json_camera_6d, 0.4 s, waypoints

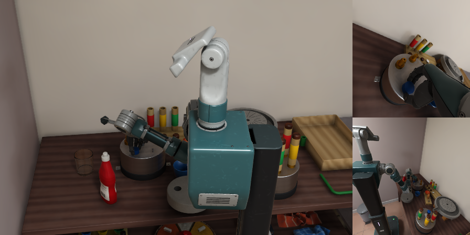R -169 130 1848, -1 86 51, 33 -48 81, 31, tips 16 22 124, 24 68 125, 7 68 125, -10 41 57, -22 40 52. Base. Camera 2010, 1 -86 -51
{"arm": {"position": [-0.169, 0.130, 1.848], "rotation": [-0.943, -0.179, 0.281, 0.333, -0.477, 0.814], "gripper": 0.031, "thumb": [0.016, 0.022, 0.124], "index": [0.024, 0.068, 0.125], "middle": [0.007, 0.068, 0.125], "ring": [-0.010, 0.041, 0.057], "little": [-0.022, 0.040, 0.052]}, "base": [0.000, 0.000, 0.000]}

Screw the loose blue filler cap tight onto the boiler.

{"arm": {"position": [-0.169, 0.130, 1.848], "rotation": [-0.959, 0.138, -0.246, -0.282, -0.488, 0.826], "gripper": 0.042, "thumb": [0.015, 0.018, 0.124], "index": [0.024, 0.075, 0.125], "middle": [0.007, 0.075, 0.125], "ring": [-0.010, 0.040, 0.063], "little": [-0.021, 0.039, 0.055]}, "base": [0.000, 0.000, 0.000]}
